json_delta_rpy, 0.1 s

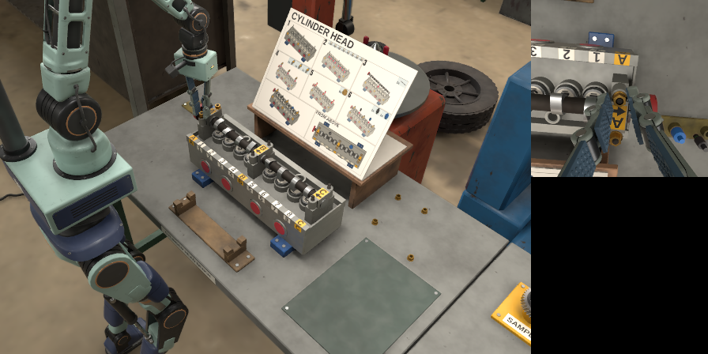R 384 16 216, 0 0 -100, -38 92 0, 21. Base. Camera -246 -980 1120, 46 53 -71, 75 -66 0

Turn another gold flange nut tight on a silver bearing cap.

{"arm": {"position": {"x": 0.6, "y": 0.0, "z": -0.2}, "rotation": {"roll": 0.0, "pitch": -0.1, "yaw": 11.8}}}
